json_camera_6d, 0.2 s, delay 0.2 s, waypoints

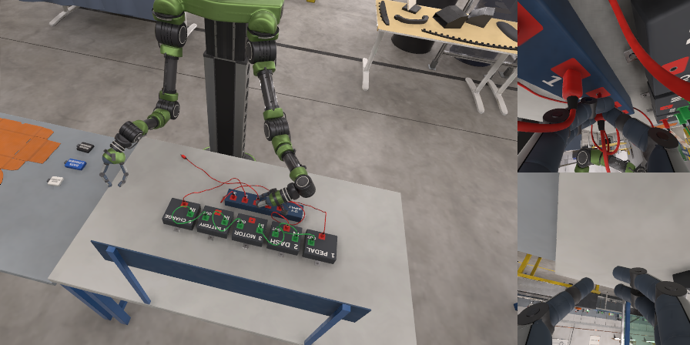R -628 47 1314, -1 100 10, 92 -3 38, 22, tips 0 -20 145, 12 19 146, -12 19 146. L 2 129 1347, -63 19 75, -64 42 -64, 0, tips 0 7 143, 12 3 142, -12 -14 148. Base. Camera 1203, 8 -63 -78
{"right": {"position": [-0.628, 0.047, 1.314], "rotation": [-0.383, -0.096, 0.919, 0.924, -0.027, 0.382], "gripper": 0.022, "thumb": [0.000, -0.020, 0.145], "index": [0.012, 0.019, 0.146], "middle": [-0.012, 0.019, 0.146]}, "left": {"position": [0.002, 0.129, 1.347], "rotation": [0.441, 0.885, 0.148, -0.637, 0.424, -0.644], "gripper": 0.000, "thumb": [0.000, 0.007, 0.143], "index": [0.012, 0.003, 0.142], "middle": [-0.012, -0.014, 0.148]}, "base": [0.000, 0.000, 0.000]}

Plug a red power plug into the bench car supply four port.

{"right": {"position": [-0.627, 0.048, 1.314], "rotation": [-0.388, -0.095, 0.917, 0.921, -0.030, 0.387], "gripper": 0.022, "thumb": [0.000, -0.020, 0.145], "index": [0.012, 0.018, 0.146], "middle": [-0.012, 0.019, 0.145]}, "left": {"position": [-0.004, 0.135, 1.357], "rotation": [0.437, 0.887, 0.149, -0.638, 0.422, -0.644], "gripper": 0.000, "thumb": [0.000, -0.023, 0.122], "index": [0.012, 0.020, 0.131], "middle": [-0.012, 0.020, 0.129]}, "base": [0.000, 0.000, 0.000]}
